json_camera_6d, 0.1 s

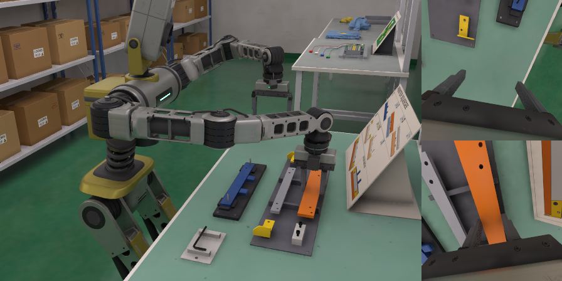R 294 138 1275, 1 93 37, 94 12 -32, 41. L 215 -91 1565, 2 93 37, -94 -11 31, 110. Base. Camera 650, -1 -93 -38
{"right": {"position": [0.294, 0.138, 1.275], "rotation": [0.337, -0.356, 0.872, 0.942, 0.116, -0.316], "gripper": 0.041}, "left": {"position": [0.215, -0.091, 1.565], "rotation": [-0.331, 0.357, -0.873, -0.943, -0.109, 0.313], "gripper": 0.110}, "base": [0.000, 0.000, 0.000]}

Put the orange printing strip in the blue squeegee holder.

{"right": {"position": [0.283, 0.112, 1.269], "rotation": [0.337, -0.357, 0.871, 0.941, 0.116, -0.317], "gripper": 0.031}, "left": {"position": [0.215, -0.091, 1.565], "rotation": [-0.331, 0.357, -0.873, -0.943, -0.109, 0.313], "gripper": 0.110}, "base": [0.000, 0.000, 0.000]}
